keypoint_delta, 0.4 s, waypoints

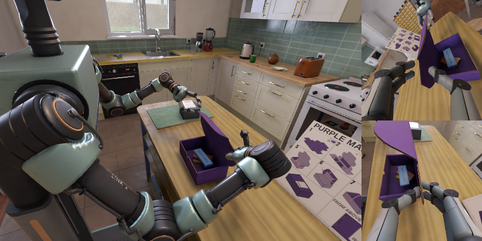R 215 445 496, -5 63 78, 98 -13 17, 0, tips 0 -8 145, 12 6 146, -12 7 146. L 82 396 774, 65 37 -66, -68 67 -30, 27, tips 0 22 145, 12 -22 147, -12 -22 147. Base. Camera 1473, 1 52 85, 100 -3 0

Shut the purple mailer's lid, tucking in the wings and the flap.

R500500500t500513493i500491496m500490496 L530495519475533511481571525t500500500i500500500m500500500 B500500500
